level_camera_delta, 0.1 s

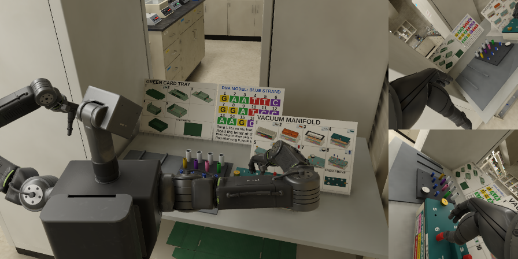R 210 849 1093, -6 99 10, -51 -12 85, 25, tips 13 21 104, 20 58 105, 5 58 105, -8 34 55, -17 32 49. L -446 606 1095, 0 100 0, -46 0 -89, 81, tips 13 10 103, 18 -89 104, 3 -90 105, -11 -90 102, -24 -88 86. Base. Camera 1780, -2 50 86, 100 4 0

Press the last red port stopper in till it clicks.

R498504503503500501501t500500500i500500500m500500500r500500501l500501501 L500500500 B500500500
